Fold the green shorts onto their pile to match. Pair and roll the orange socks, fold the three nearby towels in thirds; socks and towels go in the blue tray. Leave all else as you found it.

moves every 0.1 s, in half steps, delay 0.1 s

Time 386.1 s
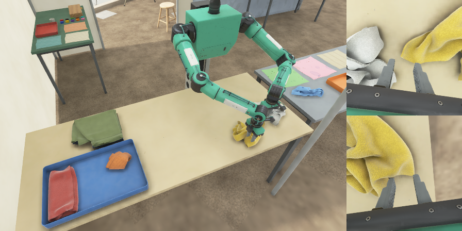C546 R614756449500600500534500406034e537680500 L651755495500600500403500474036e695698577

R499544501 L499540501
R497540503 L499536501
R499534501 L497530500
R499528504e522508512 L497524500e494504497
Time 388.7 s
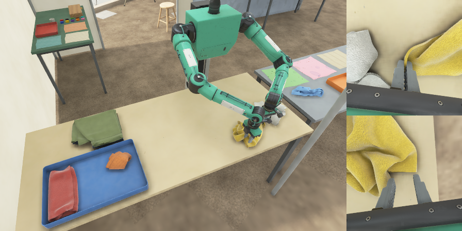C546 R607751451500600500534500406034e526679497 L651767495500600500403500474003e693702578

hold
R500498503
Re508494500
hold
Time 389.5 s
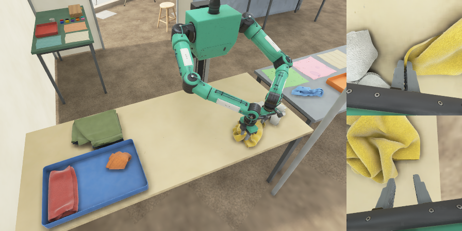C546 R603748451503600501533500406049e517677495 L651764495500600500403500476003e694701578

R425442514510510470500 L486418494500520500500
R425444517510510470500 L485410493500522500500
R435450521509510472500 L485412493499522499500e503460475
R444458523508510476500 L483414494499524499500e503458475
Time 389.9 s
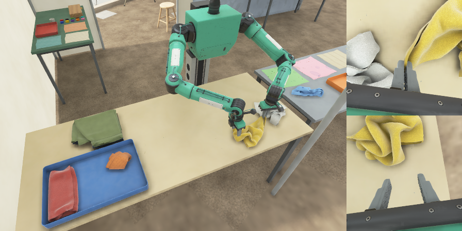C546 R588737455523597506527500404050e490678496 L648747493500600500401500490003e695694574

R449464524506508477500 L483414494497524497500e500460475
R453466526506508477500 L480414494496526496500e498462474
R451466527506510477500 L479410493494528494500e498460474
R453468529506510477500 L476410492492528494500e496458473
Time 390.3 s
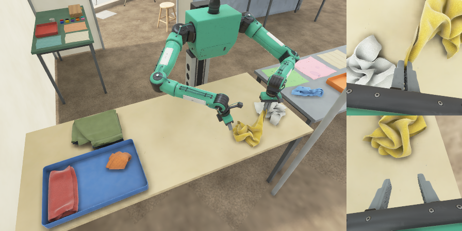C546 R576728460542590508519499402050e471678503 L644726491503600496401503511003e696685569

R456472529506510477500 L476408492490530493500
R458472529505510479500 L476408492490530493500
R460472530503508480500 L476408492490530493500
R464474532503508480500e440492536 L476412492490530493500e498438477
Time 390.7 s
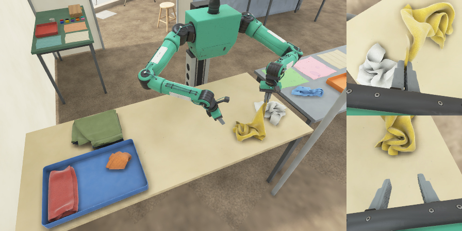C546 R567722466557582507512500401050e455678511 L638707489506599488406510532003e695675564

R467474532503508480500 L476412492487530493500e505420482
R471476531502508482500 L477416494487528493500
R475478529500508483500 L480420497490526493500
R481480529502506484500 L483426497492524491500e492440486
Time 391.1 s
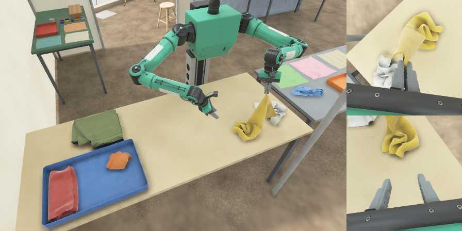C546 R560717473568573503505500400050e443676520 L633689488508597478415518550003e694661560

R484482529502506484500 L486428497493524490500e496426490
R487482529500506486500 L486428500493524487500
R488482531500506486500 L484428501490524484500
R487482529500504486500 L483426503489526483500e490432496
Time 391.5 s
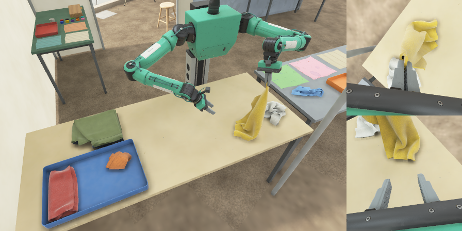C546 R557714478575566501501500400050e435674527 L630675487512595472426527561003e693648558

R487484529500504486500 L484426504488526481500e494422503
R488482531500506486500 L486426505486526480500e490434501
R488484531500506486500 L486428505485524478500
R490484527499504487500 L486430505483524480500
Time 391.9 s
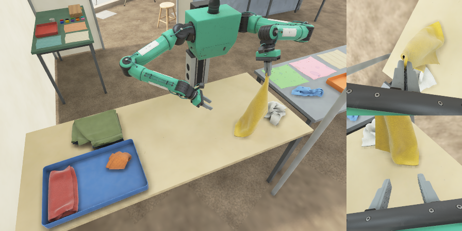C546 R554711484581558497497500400050e429670534 L626659487519590460443543570003e691633558

R491486525500504489500 L484434504483524480500
R491486525500504489500 L486440505485522481500
R491488522499504490500 L487446507485520484500
R494490520499504493500 L490452507485516487500
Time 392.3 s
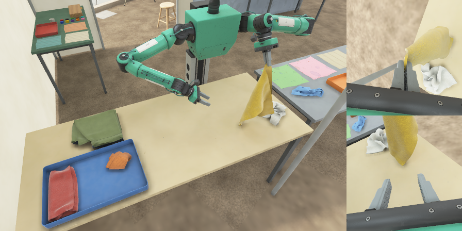C546 R552708489586550494493500400050e425667540 L622645488523580445465560572003e689626559

R497492517500502494500 L494460506487514490500
R497494511 L496474504492510491500
R498494507500500497500 L497484503494506494500
hold
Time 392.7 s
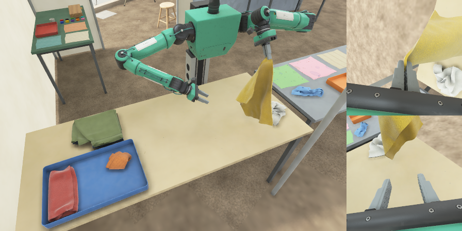C546 R551707492588548493492500400050e423665542 L621639489523575438474566570003e689622560

L501496504
hold
hold
hold
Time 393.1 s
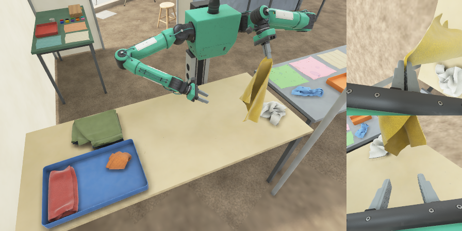C546 R551707492588547493492500400050e423665542 L620638489523574437474567570003e689622560

hold
R503498503 L503498503
R504498504 L504498504
hold
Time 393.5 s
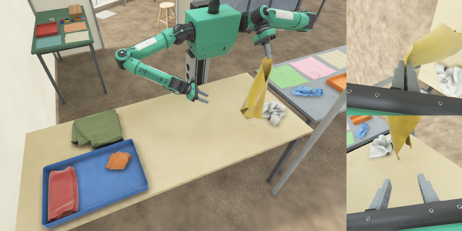C546 R551707492588547493492500400050e423665542 L621638489523574437474567570003e689622560

hold
hold
hold
hold
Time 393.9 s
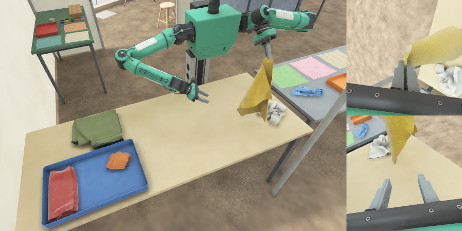C546 R551707492588547493492500400050e423666542 L621638489523574437474567570003e689622561

hold
hold
hold
hold
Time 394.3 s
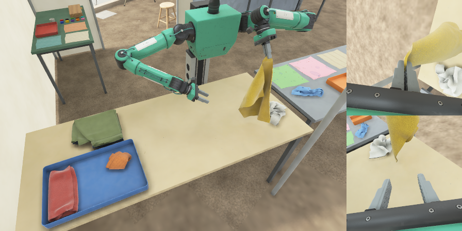C546 R551707492588547493492500400050e423666542 L621638489523574437474567570003e689622561

hold
hold
hold
hold
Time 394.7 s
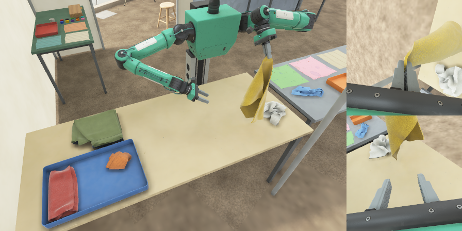C546 R551707492588547493492500400050e423666542 L621638489523574437474567570003e689622561

hold
hold
hold
hold
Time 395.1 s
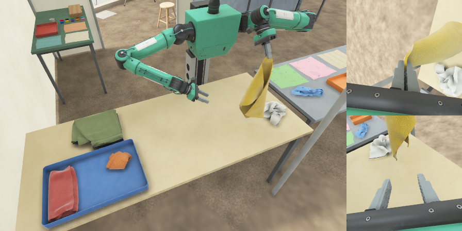C546 R551707492588547493492500400050e423666542 L621638489523574437474567570003e689622561

hold
hold
hold
hold
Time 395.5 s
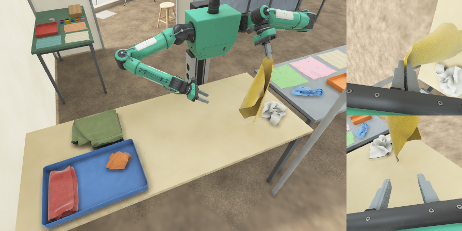C546 R551707492588547493492500400050e423666542 L621638489523574437474567570003e689622561

hold
hold
hold
hold
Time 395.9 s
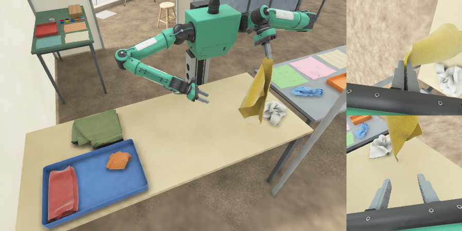C546 R551707492588547493492500400050e423666542 L621638489523574437474567570003e689622561

hold
hold
hold
hold
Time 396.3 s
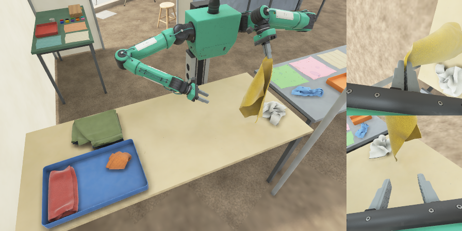C546 R551707492588547493492500400050e423666542 L621638489523574437474567570003e689622561

hold
hold
hold
hold
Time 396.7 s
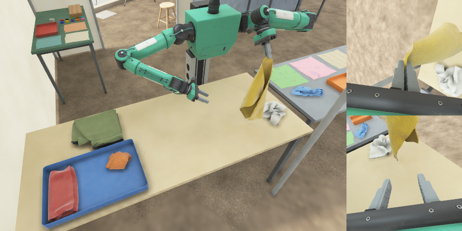C546 R551707492588547493492500400050e423666542 L621638489523574437474567570003e689622561

hold
hold
hold
hold
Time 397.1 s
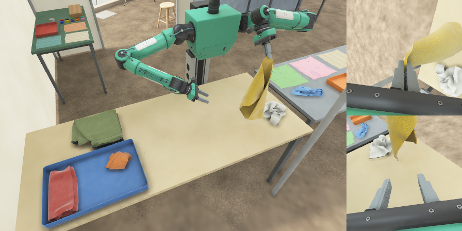C546 R551707492588547493492500400050e423666542 L621638489523574437474567570003e689622561

hold
hold
hold
hold
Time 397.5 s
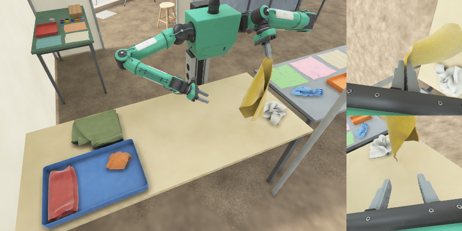C546 R551707492588547493492500400050e423666542 L621638489523574437474567570003e689622561

hold
hold
hold
hold
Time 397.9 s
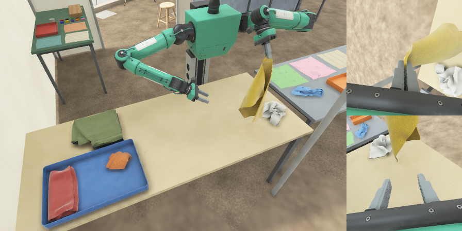C546 R551707492588547493492500400050e423666542 L621638489523574437474567570003e689622561

hold
hold
hold
hold
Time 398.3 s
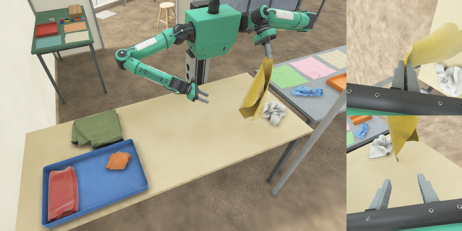C546 R551707492588547493492500400050e423666542 L621638489523574437474567570003e689622561

hold
hold
hold
hold
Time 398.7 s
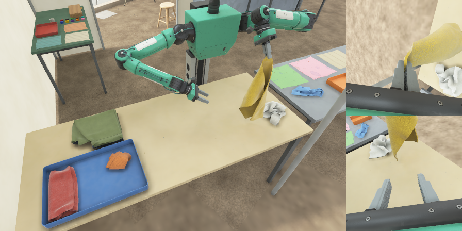C546 R551707492588547493492500400050e423666542 L621638489523574437474567570003e689622561

hold
hold
hold
hold
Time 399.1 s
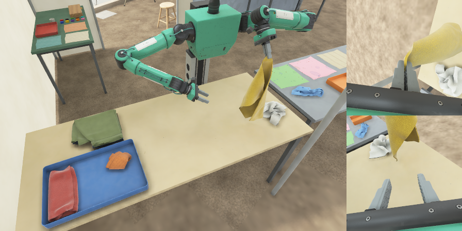C546 R551707492588547493492500400050e423666542 L621638489523574437474567570003e689622561

hold
hold
hold
hold
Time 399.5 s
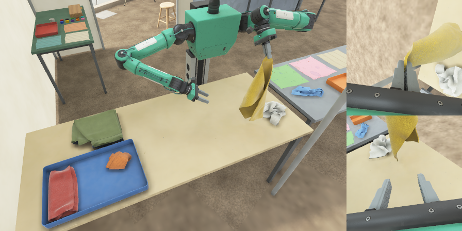C546 R551707492588547493492500400050e423666542 L621638489523574437474567570003e689622561

hold
hold
hold
hold
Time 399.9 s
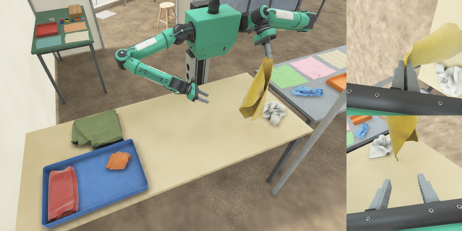C546 R551707492588547493492500400050e423666542 L621638489523574437474567570003e689622561

hold
hold
hold
hold
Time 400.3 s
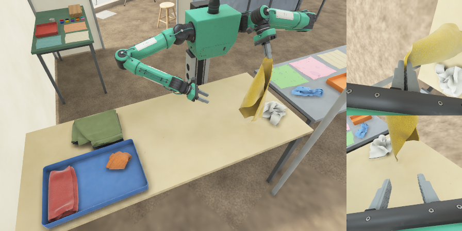C546 R551707492588547493492500400050e423666542 L621638489523574437474567570003e689622561

hold
hold
hold
hold
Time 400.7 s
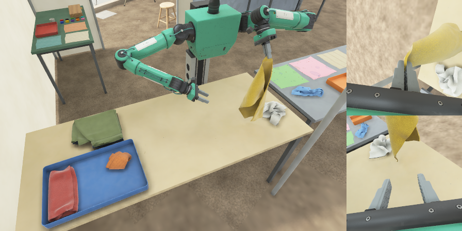C546 R551707492588547493492500400050e423666542 L621638489523574437474567570003e689622561

hold
hold
hold
hold
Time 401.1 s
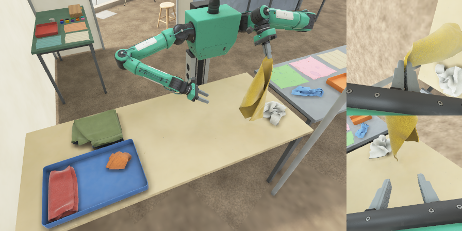C546 R551707492588547493492500400050e423666542 L621638489523574437474567570003e689622561

hold
hold
R517504495500498497500
R534512487500494494500
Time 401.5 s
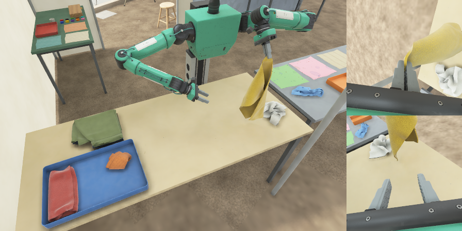C546 R552707491588546494493500400050e424667541 L621638489523574437474567570003e689622561

R550518480499490493500
R558520474499488493500
R566522470500486492500
R571524467500486489505e570568449
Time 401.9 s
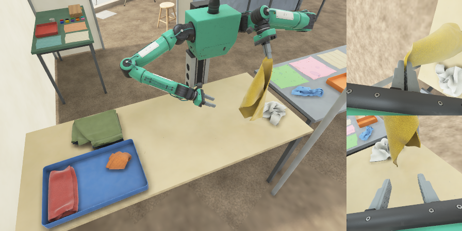C546 R564712485591541502502500400050e434680532 L621638489523574437474567570003e689622561

R576526466500484489500
R578526463500484489500 L501498504
R578526463500484489500
R577528465500484489500
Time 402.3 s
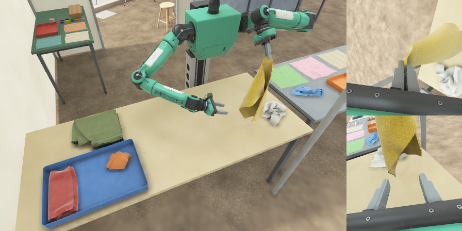C546 R580718476594533514514500401055e452695522 L621638489523574437474567570003e689622561

R577526465503486489500
R573526466503486489505e600540468
R566524470502486490500
R558520474502488493500
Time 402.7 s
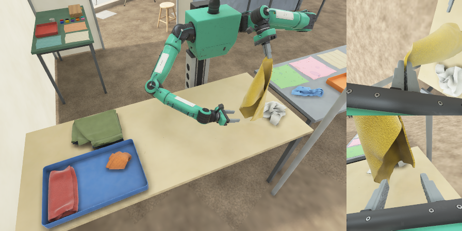C546 R597725467594523526527500404060e473704515 L621638489523574437474567570003e689622561

R549516478500492494500
R537512484501494496500
R520506492500496497500
hold
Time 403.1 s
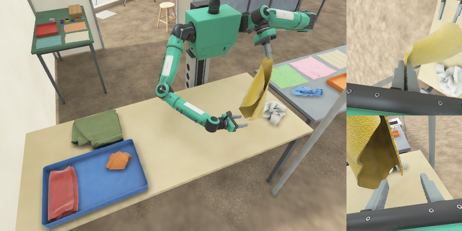C546 R604727464593520531532500405060e485707512 L621638489523574437474567570003e689622561

hold
hold
R500498503
hold
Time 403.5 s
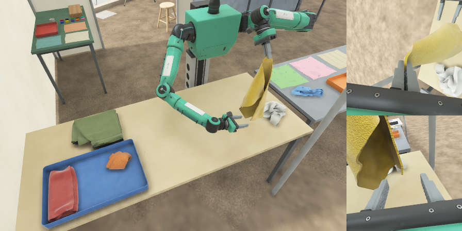C546 R604727464593521531531500405060e485707512 L621638489523574437474567570003e689622561

hold
hold
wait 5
R503498503
R510502507500498500500
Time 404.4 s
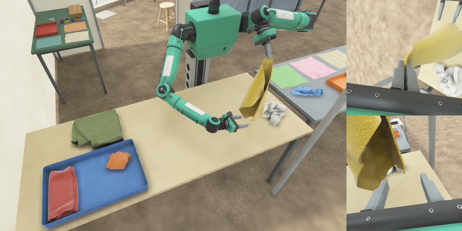C546 R605727464593521531531500405060e485707512 L621638489523574437474567570003e689622561

R520506512500498500493
R535510519500496500500
R549514525500494500487
R555514528500494500500e550504494
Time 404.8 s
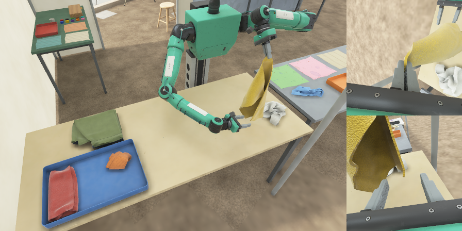C546 R613730468592520534535500406060e492709511 L621638489523574437474567570003e689622561

R550514526500494500500
R538512522500496500500
R525510517500496500500
R513502510
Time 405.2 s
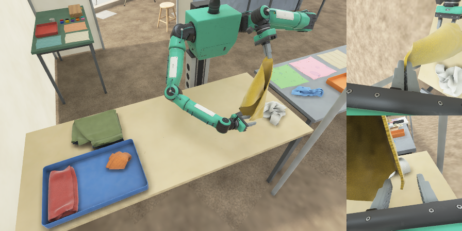C546 R620733471591520537538500408047e499710511 L621638489523574437474567570003e689622561

hold
R500498503
R500498503500500500491
hold
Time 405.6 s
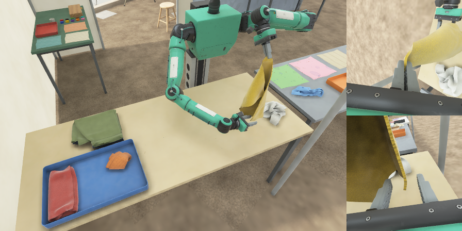C546 R621733472591520537538500408041e500710511 L621638489523574437474567570003e689622561

hold
R499498501
R499498501499500501485
hold
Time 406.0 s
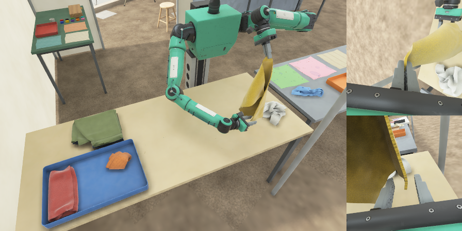C546 R621733472590521537538500408023e499710511 L621638489523574437474567570003e689622561

R500498503500500500500
hold
R500498503500500500477
hold
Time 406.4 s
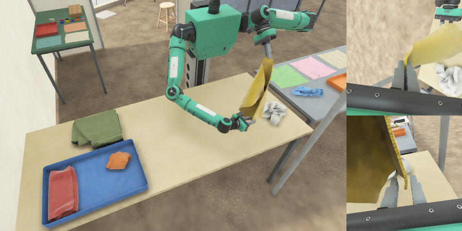C546 R621733472590521537538500408003e500710511 L621638489523574437474567570003e689622561

hold
hold
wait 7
R497496500 L500498503499504499500
R493494498 L500498503500506497500
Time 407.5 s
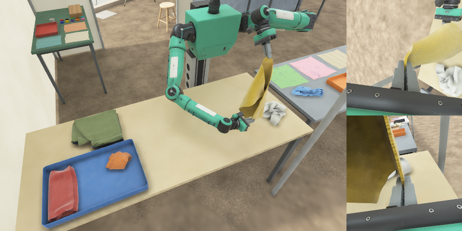C546 R621733472590521537538500408003e499710511 L621638489523574437474567570003e690622561

R487490496499500501500 L503496503502508493500
R483486494 L503496503504512490500
R476482492499500504500 L503496503504516487500
R473480490499500504500 L504496501505520485500
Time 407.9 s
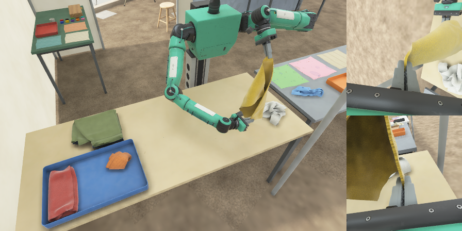C546 R617731470590523537538500407003e496708510 L622638489522575437486566573003e690622561

R469478488499500504500 L506496503506522483500e505492509
R468476487499500504500 L506496503507524482500
R465474487497500506500e476474487 L506494503509528480500
R462472487497500506500e473472487 L508496503509528480500
